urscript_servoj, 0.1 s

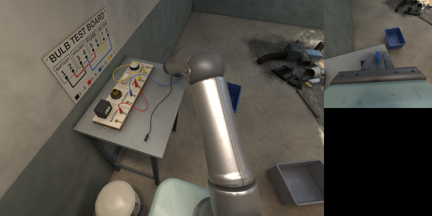R joints -29 57 2 77 -82 32 -70, 747 281 865, 74 -16 -65, -20 -98 0, 30. Torso joints 503. Camera 2 173 1504, 55 18 -81, 31 -95 0
servoj([-0.5088, 0.9892, 0.0328, 1.3396, -1.4352, 0.5619, -1.2267])
rq_move(185)
set_torso([0.503])

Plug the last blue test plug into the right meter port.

servoj([-0.5166, 1.0360, 0.0087, 1.3137, -1.4710, 0.5417, -1.1746])
